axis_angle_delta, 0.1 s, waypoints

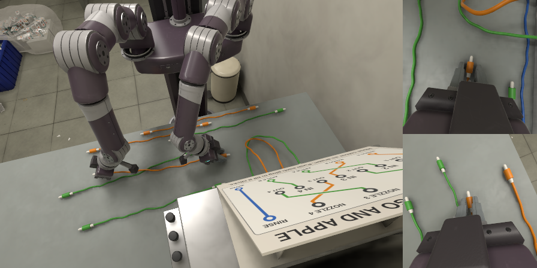R 428 -431 890, -12 -57 -82, -98 20 0, 15. L 471 23 869, 4 58 -81, 100 -7 -1, 28. Base. Camera 779 -108 1625, -48 9 -87, 25 97 -4

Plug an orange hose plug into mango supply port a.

right position: -0.1 -0.1 0.0; rotation: 0.71 -0.18 0.68 0.3; gripper: 0.0
left position: 0.0 0.0 0.0; gripper: 0.0
base: 0.1 0.0 0.0
